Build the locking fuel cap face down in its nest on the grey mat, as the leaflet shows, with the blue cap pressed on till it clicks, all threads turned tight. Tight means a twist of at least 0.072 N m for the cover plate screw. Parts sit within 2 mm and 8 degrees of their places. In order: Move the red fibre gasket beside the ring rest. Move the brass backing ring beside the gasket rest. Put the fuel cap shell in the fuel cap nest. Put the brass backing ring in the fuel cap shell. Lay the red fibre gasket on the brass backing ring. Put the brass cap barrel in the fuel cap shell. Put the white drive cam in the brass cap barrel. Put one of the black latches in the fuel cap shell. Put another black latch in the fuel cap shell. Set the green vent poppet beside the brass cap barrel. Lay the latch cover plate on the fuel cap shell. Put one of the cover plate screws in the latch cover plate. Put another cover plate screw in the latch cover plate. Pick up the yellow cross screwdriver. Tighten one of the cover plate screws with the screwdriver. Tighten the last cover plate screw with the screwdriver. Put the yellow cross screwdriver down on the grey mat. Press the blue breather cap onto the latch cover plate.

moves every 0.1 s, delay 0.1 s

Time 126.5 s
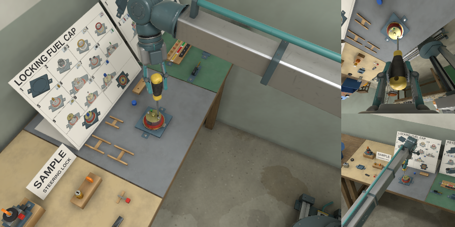C555 R493653386511594469593501535032e509601391

hold
hold
R500501500
R500504500
R500507499501504500500
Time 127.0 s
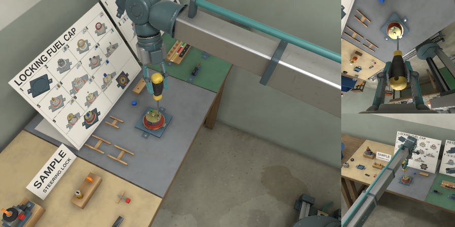C555 R493653386512594469592501539032e508601391

R500506499501525500500
R500504499501549500500
R500502500500569500500
R499502501500578500500
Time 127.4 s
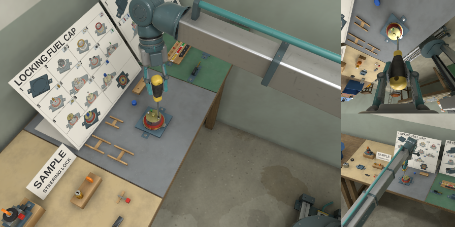C555 R493655385506595469598500520032e511602391

R499502501500582500500
R499502501500583500500
R499502501500583500500
R499502501500582500500
